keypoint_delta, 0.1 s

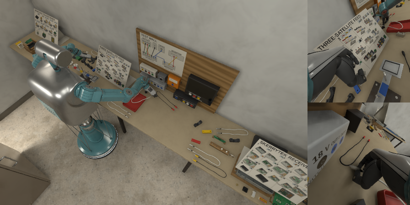R 9 1417 985, 15 98 15, 71 0 -70, 0, tips 18 35 106, 19 56 107, 7 43 69. L -607 1240 1221, 10 97 -24, -91 0 -41, 10, tips 17 -29 107, 18 -65 107, 6 -43 74. Base. Camera 1418, 0 84 54, 100 -1 0

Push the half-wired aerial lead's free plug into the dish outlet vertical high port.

R500498500t502518490i504483489m500500497 L500500500496500498504500502t500501500i500500500m500500500 B500500500
